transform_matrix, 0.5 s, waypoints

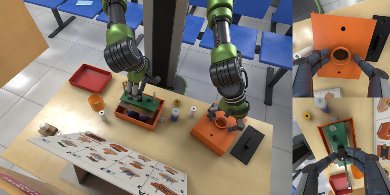R 508 33 144, 5 -2 -100, 96 -28 6, 19, tips 0 -18 144, 12 18 146, -12 18 146. L 515 361 75, 0 0 -100, 46 89 0, 59, tips 0 38 146, 12 -38 146, -12 -38 146. Base. Camera 888 181 693, -54 -17 -82, -27 96 -2
right matrix: 0.278 0.959 0.055 0.508 0.961 -0.278 -0.017 0.033 -0.001 0.057 -0.998 0.144; gripper: 0.019; thumb: 0.000 -0.018 0.144; index: 0.012 0.018 0.146; middle: -0.012 0.018 0.146
left matrix: -0.887 0.462 -0.001 0.515 0.462 0.887 -0.005 0.361 -0.001 -0.005 -1.000 0.075; gripper: 0.059; thumb: 0.000 0.038 0.146; index: 0.012 -0.038 0.146; middle: -0.012 -0.038 0.146
base: 0.000 0.000 0.000

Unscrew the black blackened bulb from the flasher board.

right matrix: 0.870 0.492 0.026 0.509 0.493 -0.868 -0.055 0.034 -0.005 0.060 -0.998 0.145; gripper: 0.040; thumb: 0.000 -0.029 0.145; index: 0.012 0.028 0.146; middle: -0.012 0.028 0.146
left matrix: -0.887 0.462 -0.003 0.515 0.462 0.887 -0.008 0.361 -0.001 -0.009 -1.000 0.073; gripper: 0.060
